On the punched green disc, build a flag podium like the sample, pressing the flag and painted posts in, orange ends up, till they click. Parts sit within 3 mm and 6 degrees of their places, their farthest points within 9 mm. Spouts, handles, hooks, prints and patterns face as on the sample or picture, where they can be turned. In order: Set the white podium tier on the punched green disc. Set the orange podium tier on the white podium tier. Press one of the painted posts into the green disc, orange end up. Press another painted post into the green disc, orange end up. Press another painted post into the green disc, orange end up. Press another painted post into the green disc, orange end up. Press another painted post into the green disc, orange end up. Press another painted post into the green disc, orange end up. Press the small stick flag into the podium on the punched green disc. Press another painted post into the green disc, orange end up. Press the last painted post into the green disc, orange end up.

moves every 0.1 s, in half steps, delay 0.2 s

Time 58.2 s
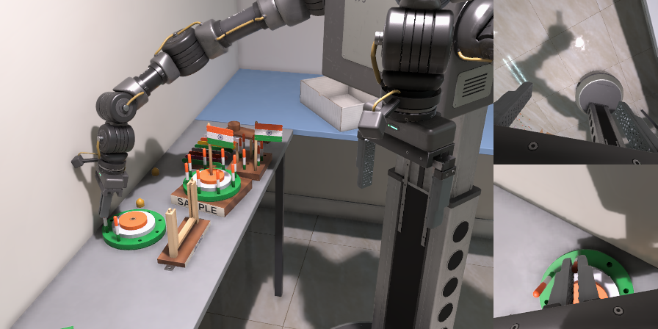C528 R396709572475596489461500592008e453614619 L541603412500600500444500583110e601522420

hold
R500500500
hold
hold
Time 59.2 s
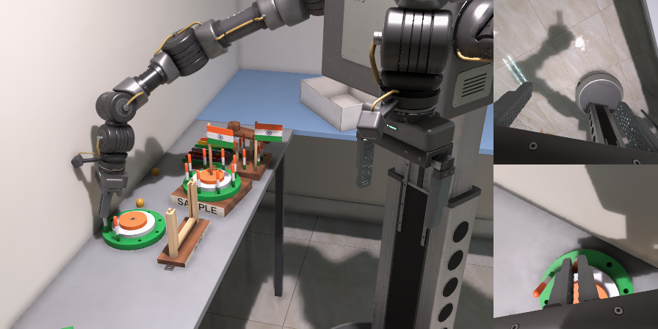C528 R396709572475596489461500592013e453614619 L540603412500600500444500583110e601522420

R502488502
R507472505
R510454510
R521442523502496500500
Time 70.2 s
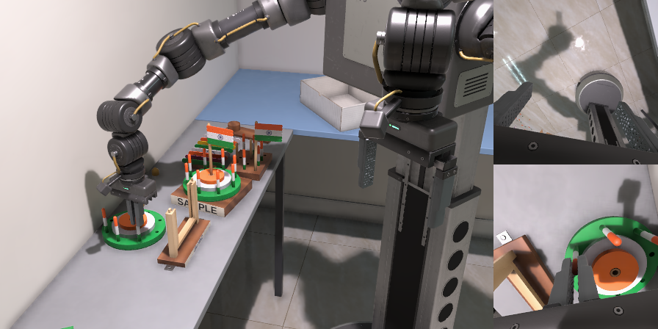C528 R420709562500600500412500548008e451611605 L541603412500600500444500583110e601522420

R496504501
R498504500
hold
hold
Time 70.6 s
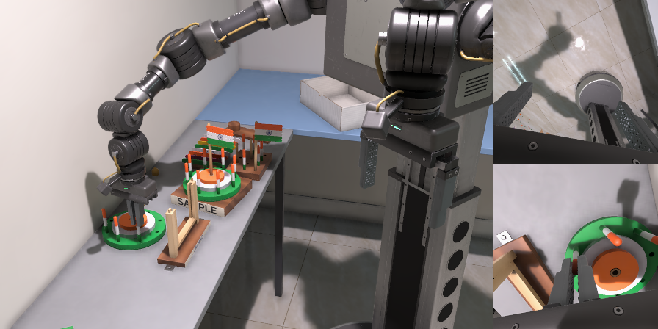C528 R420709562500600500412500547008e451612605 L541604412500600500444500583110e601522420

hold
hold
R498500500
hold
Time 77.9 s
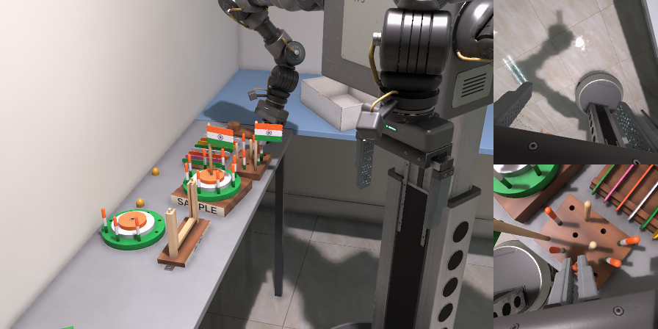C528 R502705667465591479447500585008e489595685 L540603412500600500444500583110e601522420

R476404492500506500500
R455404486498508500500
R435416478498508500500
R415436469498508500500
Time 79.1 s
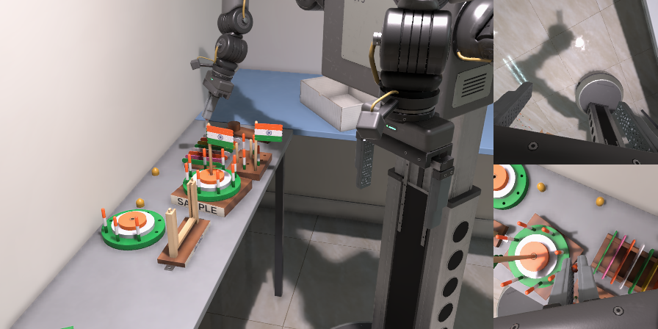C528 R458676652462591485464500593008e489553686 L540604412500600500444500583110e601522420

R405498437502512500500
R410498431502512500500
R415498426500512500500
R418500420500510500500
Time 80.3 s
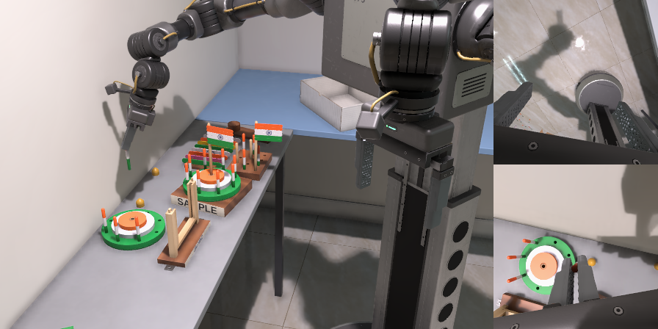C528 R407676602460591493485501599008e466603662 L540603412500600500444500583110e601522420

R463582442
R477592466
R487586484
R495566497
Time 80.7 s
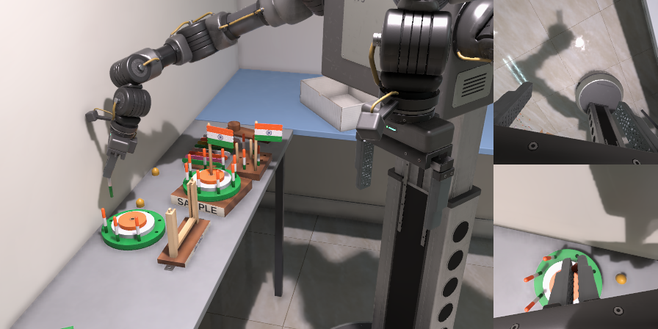C528 R397690587460592494486500599008e460614643 L540604412500600500444500583110e601522420

R500540502
R503520504
hold
hold
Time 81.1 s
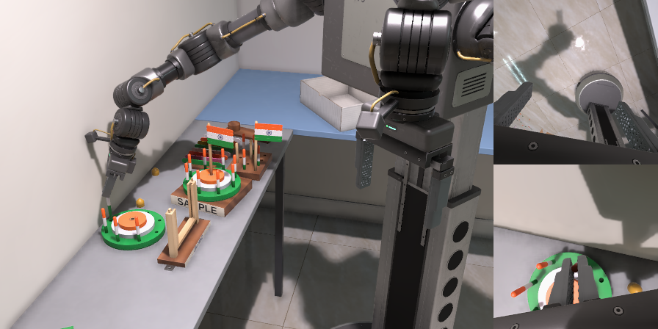C528 R396702586460591494486500599008e461621638 L540604412500600500444500583110e601522420

hold
R498500502
R496504503
R496508501
R498512500
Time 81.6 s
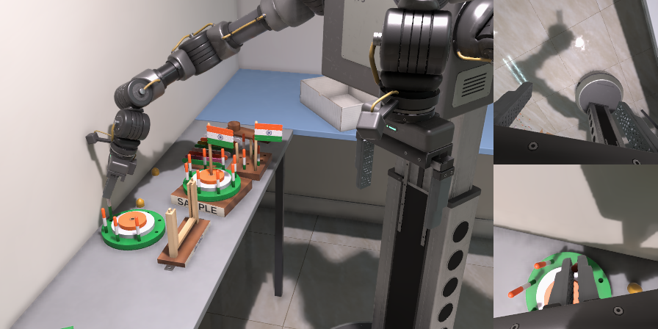C528 R396702586459591494486500599008e462621638 L540604412500600500444500583110e601522420

R500512500
R502510500
R502510500
R500510500
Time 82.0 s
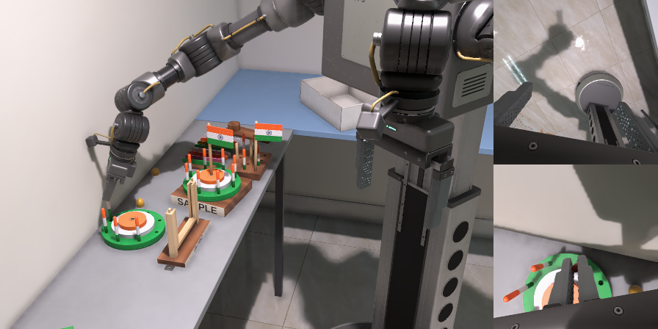C528 R396705586459591494486500599008e462622637 L540604412500600500444500583110e601522420

R500512500
R500516500
R500520500
R500524500
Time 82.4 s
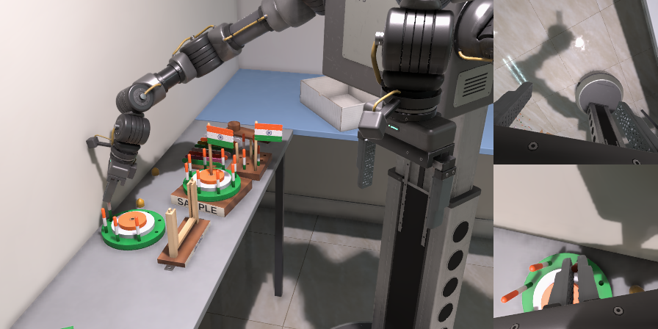C528 R396705586459591495486500599008e462622637 L541603412500600500444500583110e601522420

R498528500
R496516501
R500514502
R500518502
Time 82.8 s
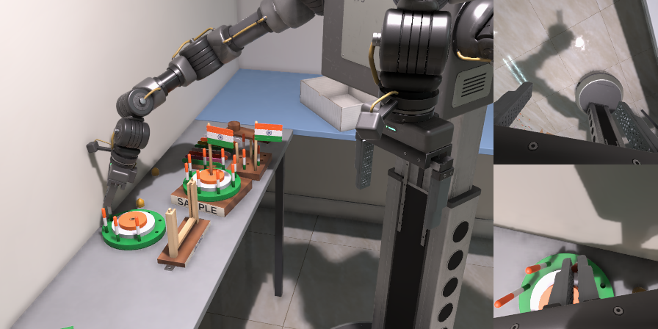C528 R396709586460592494486500599008e463624636 L540604412500600500444500583110e601522420

R498522502
R498526502
R498530502
R498534500
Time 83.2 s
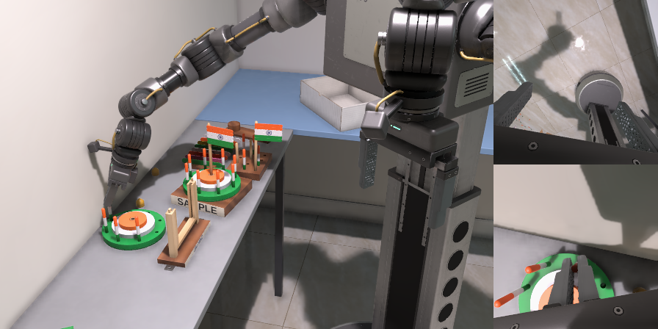C528 R396709586459591494486500599008e463624636 L541603412500600500444500583110e601522420

R498536500e500508490
R494508501
R496508501
hold
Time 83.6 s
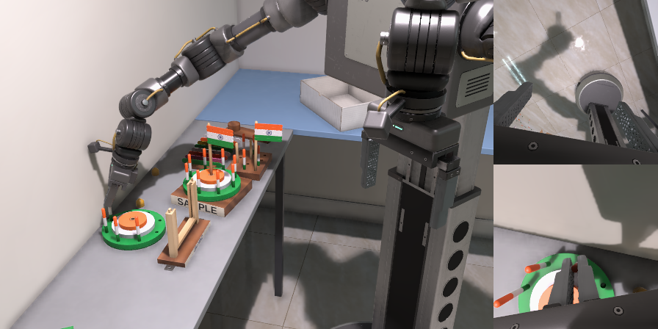C528 R396709586458591495487500599008e463624635 L542603412499600500444500583110e601522420

hold
hold
hold
R496504501
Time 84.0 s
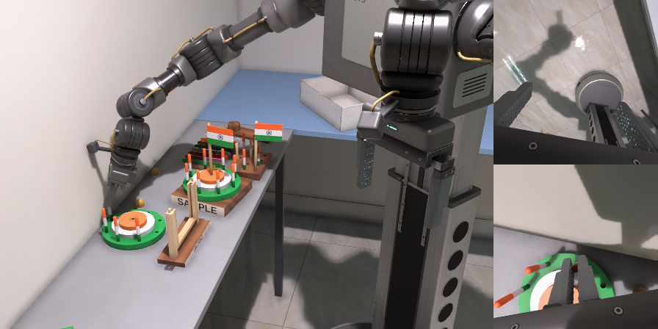C528 R396709586459591494486500599008e462623636 L541603412500600500444500583110e601522420

hold
hold
hold
hold
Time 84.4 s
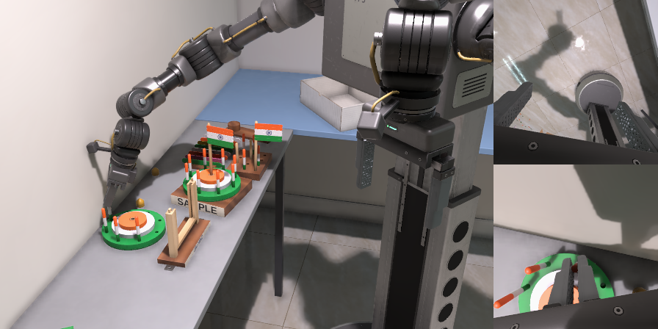C528 R396709586460591494486500599008e462623636 L540604412500600500444500583110e601522420

R498504500500500500513
hold
hold
hold
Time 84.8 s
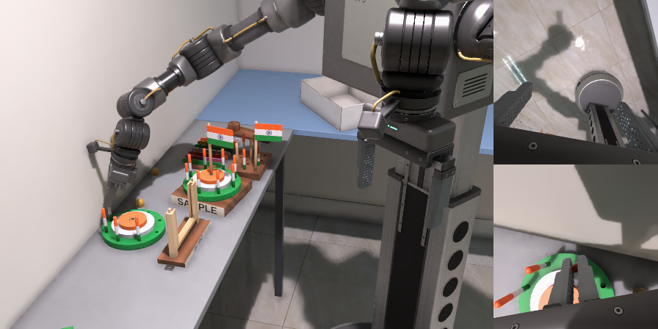C528 R396709586460591494486500599008e462623636 L541603412500600500444500583110e601522420

hold
hold
R502494500
R502484502
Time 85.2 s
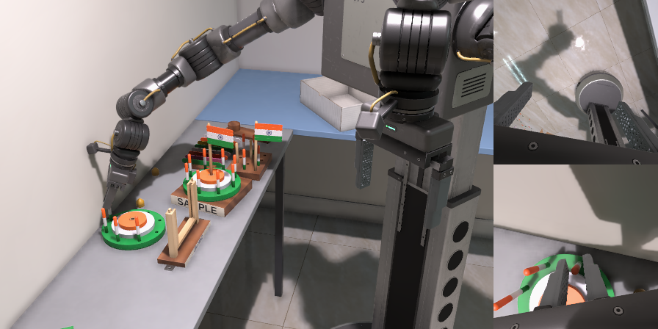C528 R396710586460591494486500599021e462624635 L540604412500600500444500583110e601522420

R503468504
R503444506500498500500
R514430518502494498500
R530432541501488496500
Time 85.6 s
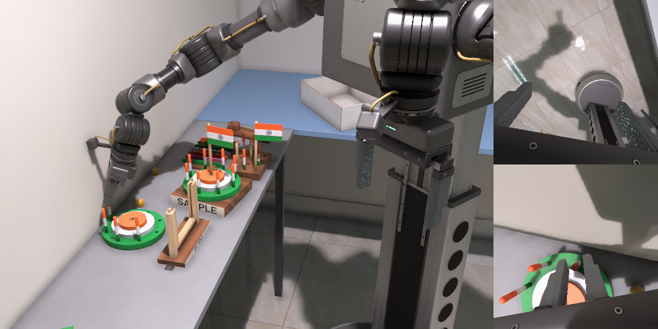C528 R396705587460591494486500599021e462622637 L540604412500600500444500583110e601522420

R547448564500486492500
R556466583502484491500
R562482590502480489500
R564494592502478489500
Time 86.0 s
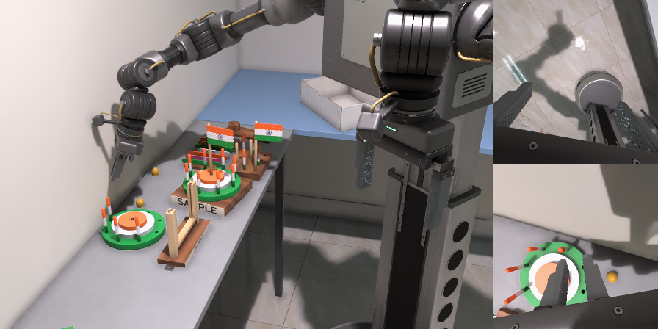C528 R403692596463593492478500598021e463615649 L540604412500600500444500583110e601522420

R566500591502478489500
R568502591504478489500
R568500589504476489500
R569500587504476491500
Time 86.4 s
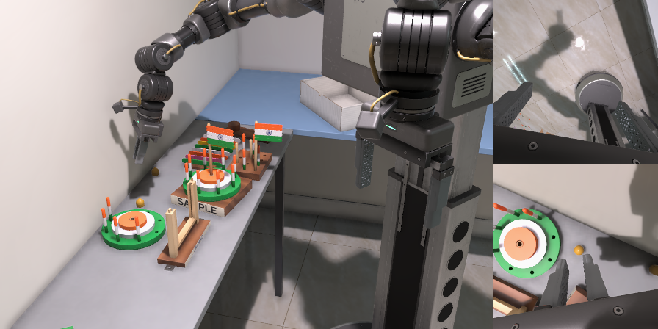C528 R416691615471595489463500593021e470604667 L540603412500600500444500583110e601522420

R573502586504476491500
R575502584506476489500
R577502583506474489500
R580500581506474491500
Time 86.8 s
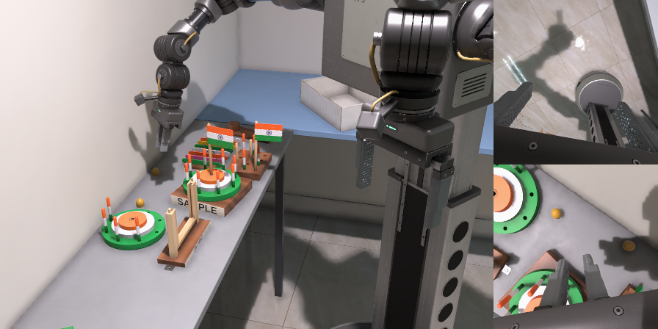C528 R431691633479597488448500585021e477589679 L540603412500600500444500583110e601522420

R584500578506476491500
R585500576506476491500
R585502574507476493500e514448508
R589500573509476492500
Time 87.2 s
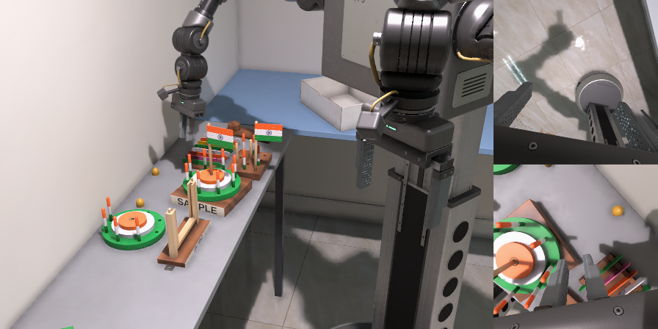C528 R448691650488599490433500575021e481573684 L540604412500600500444500583110e601522420

R588500567507478493500
R591502570509478492500 L500500500
R590506569507480495500
R590510567507482495500
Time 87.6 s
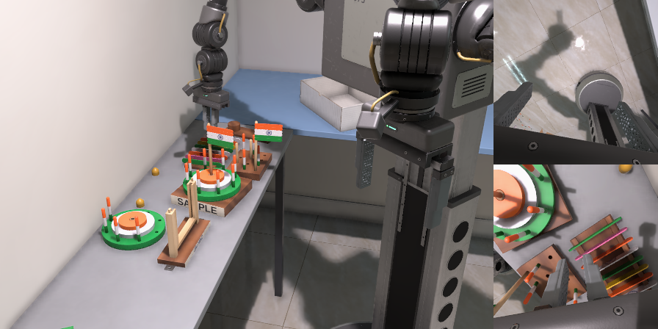C528 R466691665495600494422500562021e484563685 L540603412500600500444500583110e601522420

R585520563507482495500
R573534555506484497500
R552540541504490497500
R527536523504494499500
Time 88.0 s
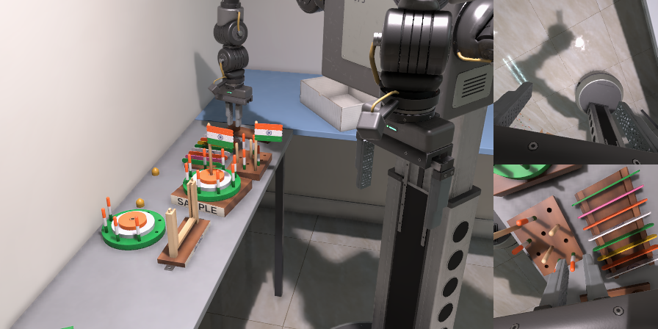C528 R484694678499600498414500551021e484561685 L540604412500600500444500583110e601522420

R509526506502496500500
R502512500
hold
hold
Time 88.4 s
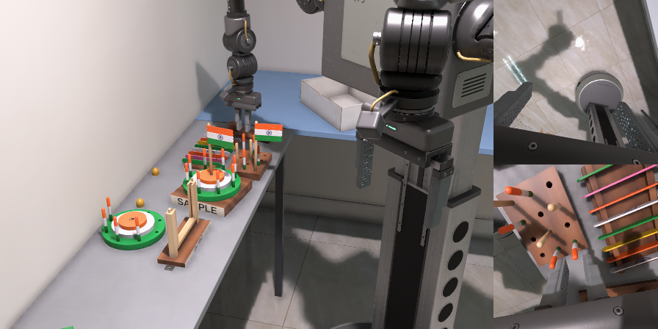C528 R489701682500600500412500547021e484568686 L540604412500600500444500583110e601522420

hold
R500508498
R499516496
R499528496
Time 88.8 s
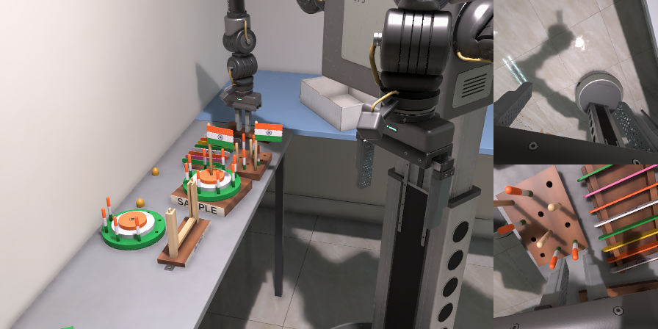C528 R489701682500600500412500547021e484568686 L540604412500600500444500583110e601522420

R500534498
R500532500
R500522500
R500510500
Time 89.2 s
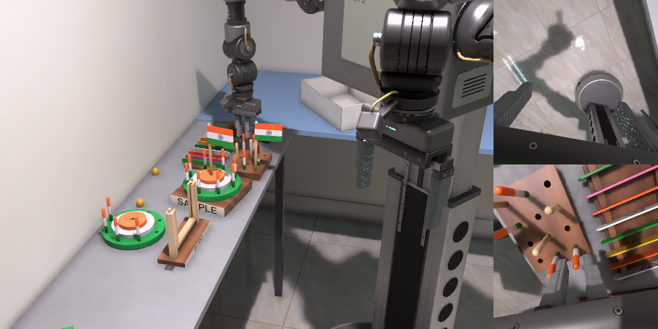C528 R489707682500600500412500547021e484573686 L540604412500600500444500583110e601522420

hold
hold
R500500500500500500480
R500500500
hold
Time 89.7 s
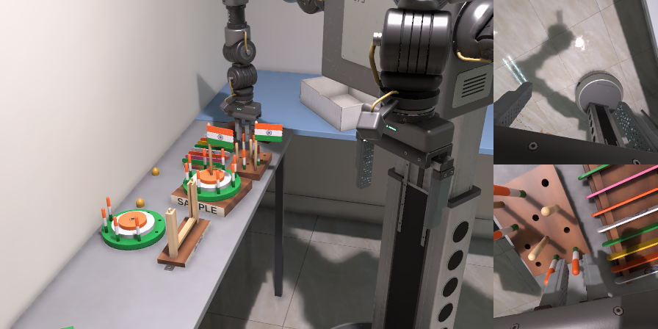C528 R489709682500600500412500547021e485576686 L540604412500600500444500583110e601522420

hold
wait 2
R500498500
R500490500
R500478500
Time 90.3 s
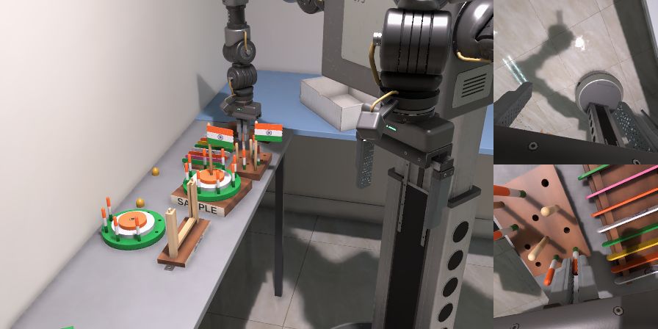C528 R489709682500600500412500547008e485576686 L540604412500600500444500583110e601522420

R500464500
R495452497
R474444482
R449444465
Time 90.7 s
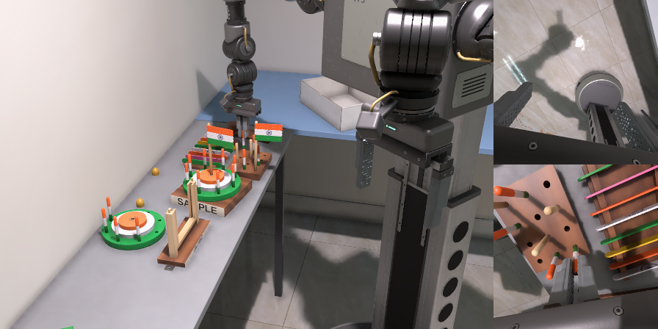C528 R489705682500600500412500547008e484572686 L540604412500600500444500583110e601522420

R426456451
R414470443
R409480438
R408486434
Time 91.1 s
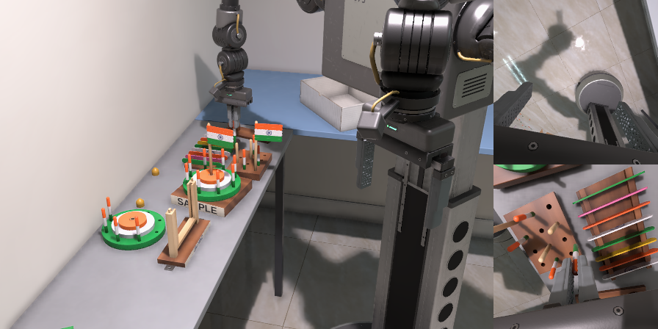C528 R480694676500600500412500547008e484562685 L541604412500600500444500583110e601522420

R411492427
R414494423
R420496419
R423498417
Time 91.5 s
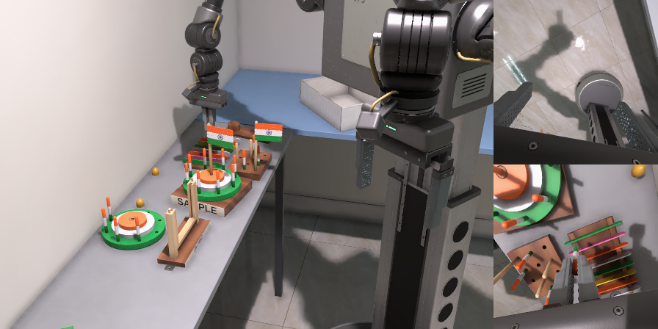C528 R461691662500600500412500547008e482567684 L540604412500600500444500583110e601522420

R428502412
R434504409
R440504406
R443506401e454584427
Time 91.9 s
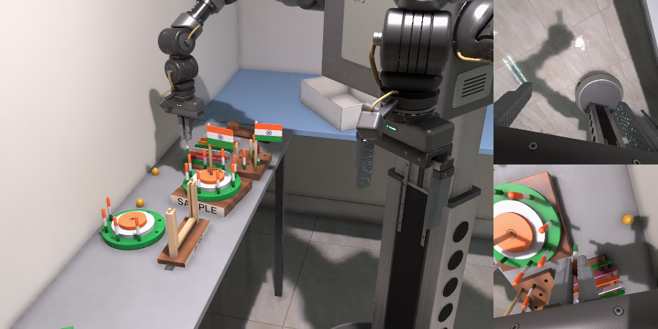C528 R444690644500600499412500547008e478585681 L540604412500600500444500583110e601522420

R450506397e446558419
R460506396e444534417
R469506392e443518415
R479506390e445510413
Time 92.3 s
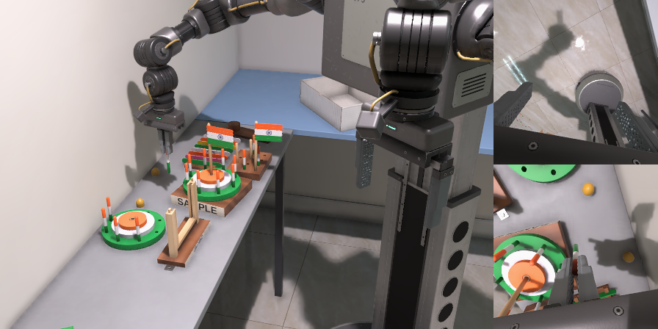C528 R433691624500600500412500547008e469602667 L540603412500600500444500583110e601522420

R491506386e449502412
R499508388e455496413
R507510387e458494408
R510516390e464496407
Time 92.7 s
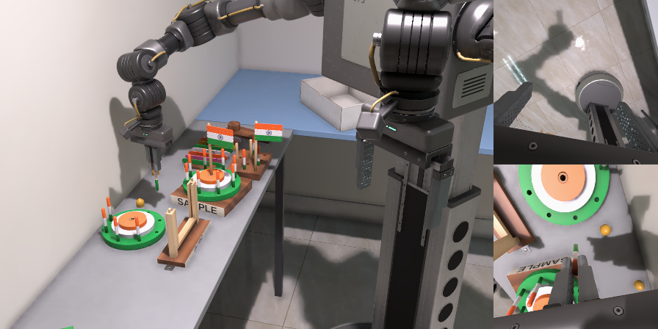C528 R428693601500600500412500547008e458605649 L540604412500600500444500583110e601522420

R510526400e475510409
R507534419e488520423
R506536448
R504530479
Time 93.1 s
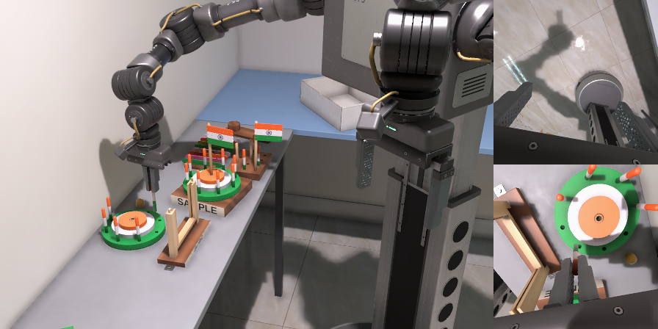C528 R429696578500600500412500547008e451604629 L540604412500600500444500583110e601522420

R502518498
hold
hold
hold
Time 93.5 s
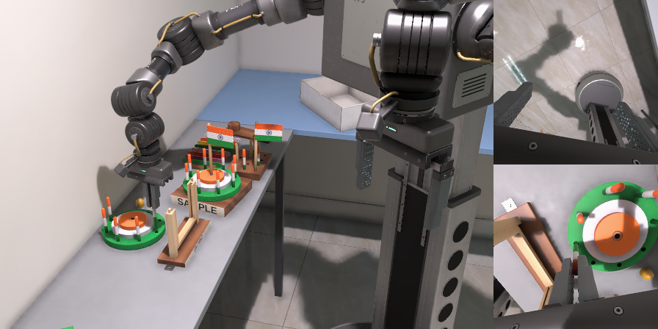C528 R430703571500600500412500547008e451608622 L540604412500600500444500583110e601522420

R500500498
R500504500
R500508502
R500510502
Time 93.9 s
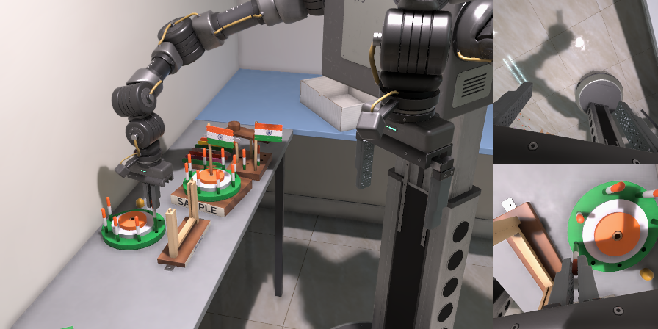C528 R430703571500600500412500547008e451608622 L540604412500600500444500583110e601522420

R500510500
R500510500
R500512500
R500512500
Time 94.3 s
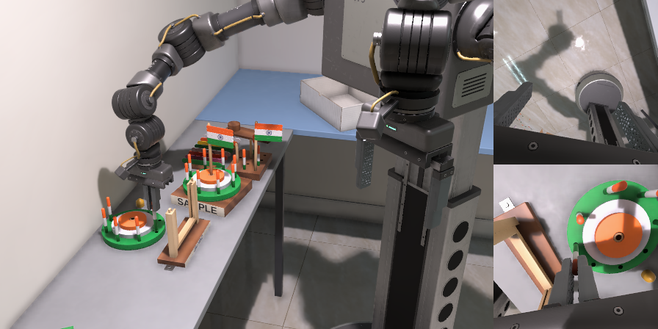C528 R430705571500600500412500547008e451609622 L540604412500600500444500583110e601522420

R500510500
R500510500
R500512500
R500512500
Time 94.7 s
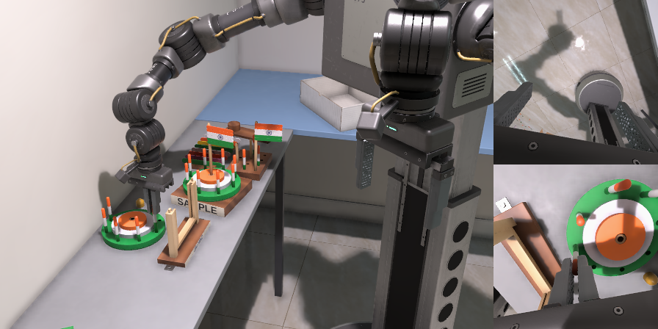C528 R430707571500600500412500547008e451610621 L540604412500600500444500583110e601522420

R500510500
R500510500
R500512500
R500516500
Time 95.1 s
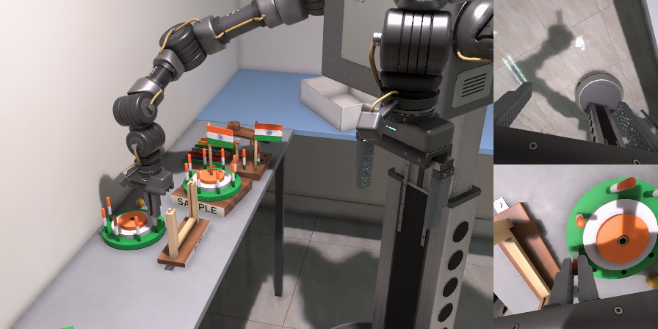C528 R430709571500600500412500547008e452612620 L540604412500600500444500583110e601522420

R500522500
R500526502
R500530502
R500534502
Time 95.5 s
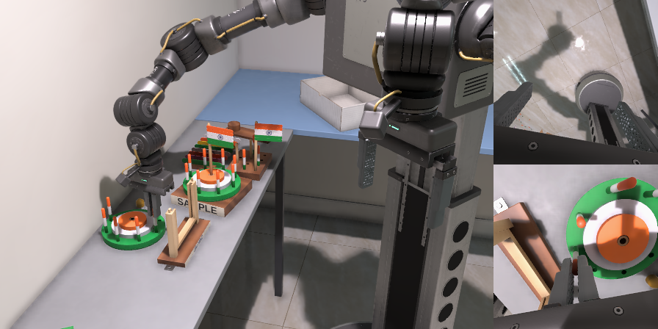C528 R430709571500600500412500547008e452612620 L541603412500600500444500583110e601522420

R496504501
hold
hold
hold
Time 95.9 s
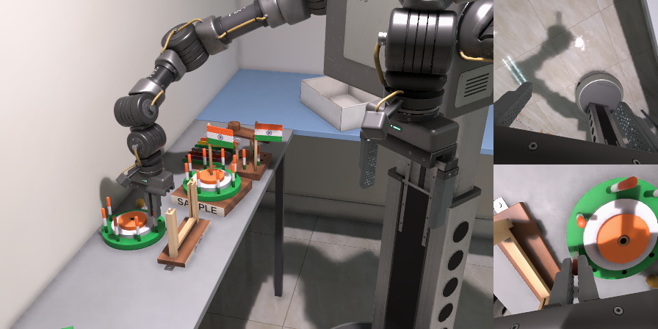C528 R430709571500600500412499547008e452612620 L541604412500600500444500583110e601522420

hold
hold
R502502502500500500513
hold
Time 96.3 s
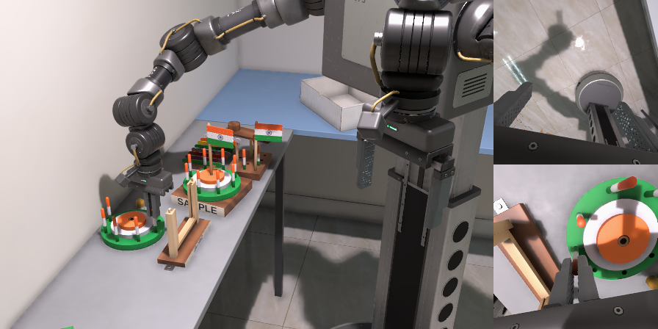C528 R430709571500600500412500547008e452612620 L541604412500600500444500583110e601522420

hold
hold
hold
R500488500
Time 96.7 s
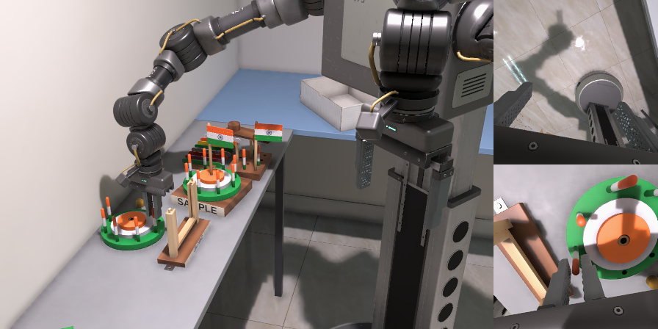C528 R430710572500600500412500547021e452612621 L540604412500600500444500583110e601522420

R500472500
R500446502
R501424506
R504408524e482432536
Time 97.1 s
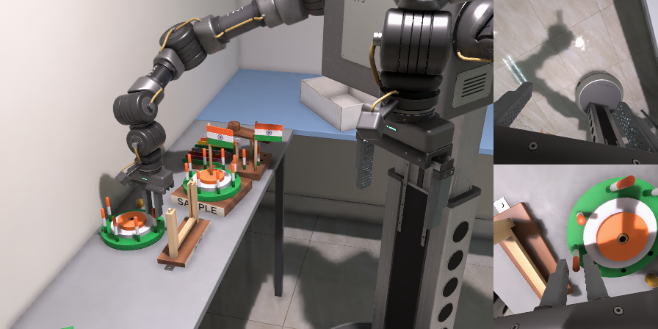C528 R430707572500600500412500547021e452611621 L540604412500600500444500583110e601522420

R510408545e485420552
R517422570e502438575
R523444589e516458586
R523466601
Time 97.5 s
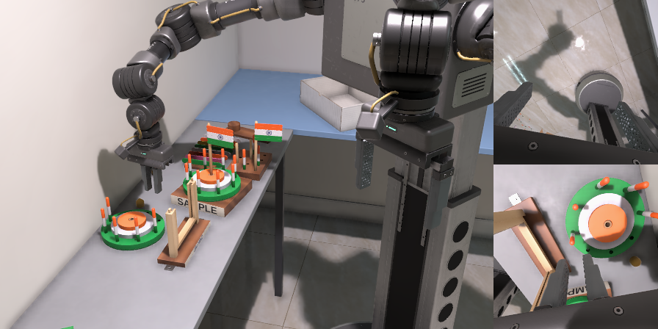C528 R431690576499600500412499547021e449599629 L540604412500600500444500583110e601522420

R522482608
R525492609
R527496609
R530496606
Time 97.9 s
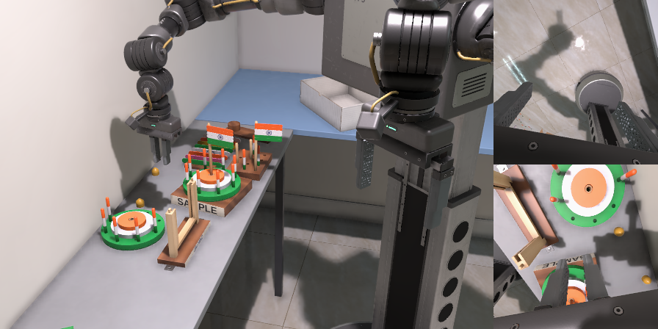C528 R436681596499600500412500547021e454591649 L540604412500600500444500583110e601522420

R536496605
R544498602
R547498599
R555498598
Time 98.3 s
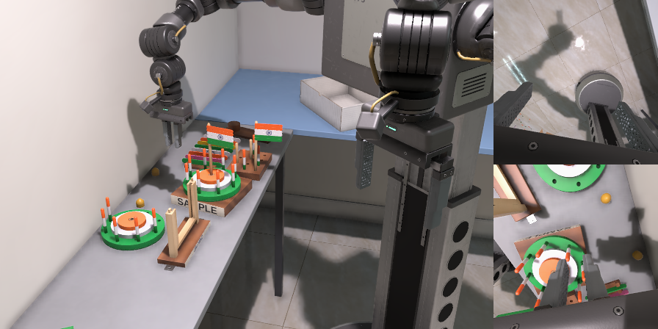C528 R442680618499600500412500547021e465586668 L540604412500600500444500583110e601522420

R560496592
R568496589
R571498584
R576498581e569452542
